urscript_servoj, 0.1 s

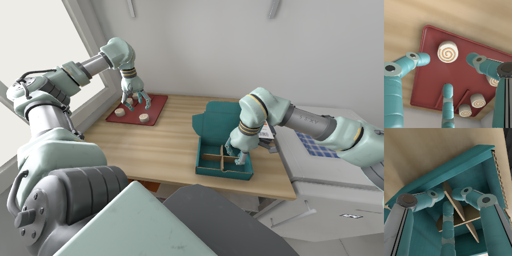R joints 90 2 -86 96 -128 116 85, 421 76 900, 0 -2 -100, -87 50 -1, 14, tips 0 -15 146, 13 8 147, -13 8 147. L joints 129 85 -118 91 138 -127 39, 372 584 963, 0 0 -100, -98 21 0, 63, tips 0 40 146, 34 -20 146, -34 -20 146. Torso joints 292. Base. Head 36 44. Camera 91 52 1331, 58 42 -70, 59 -81 0
servoj([1.5756, 0.0424, -1.5078, 1.6793, -2.2317, 2.0217, 1.4836]) # right
rq_move(230) # right
set_thumb([0.000, -0.015, 0.146]) # right
set_index([0.013, 0.008, 0.147]) # right
set_middle([-0.013, 0.008, 0.147]) # right
servoj([2.2576, 1.4799, -2.0509, 1.5900, 2.4158, -2.2153, 0.6734]) # left
rq_move(142) # left
set_thumb([0.000, 0.040, 0.146]) # left
set_index([0.034, -0.020, 0.146]) # left
set_middle([-0.034, -0.020, 0.146]) # left
set_torso([0.292])
set_base([0.000, 0.000, 0.0000])
set_head([0.6323, 0.7687])

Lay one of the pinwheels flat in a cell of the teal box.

rq_move(229) # right
set_base([0.000, 0.000, -0.0002])
set_head([0.6311, 0.7690])
